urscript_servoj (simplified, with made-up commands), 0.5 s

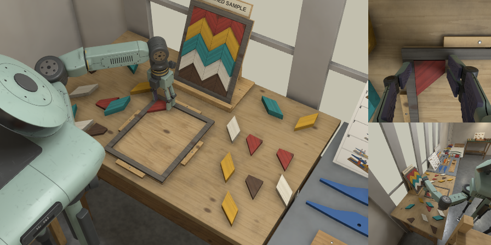R joints -59 110 87 102 70 88 -43, 715 51 887, 0 0 -100, 0 -100 0, 62. Torso joints 588. Base. Camera -263 -784 2177, 53 40 -74, 57 -82 -3
servoj([-1.0359, 1.9195, 1.5232, 1.7814, 1.2194, 1.5419, -0.7463])
rq_move(124)
set_torso([0.588])
set_base([0.000, 0.000, 0.0000])

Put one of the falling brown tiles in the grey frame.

servoj([-1.1567, 1.9253, 1.4734, 1.6850, 1.2063, 1.6198, -0.5018])
rq_move(109)
set_base([0.000, 0.000, 0.0003])
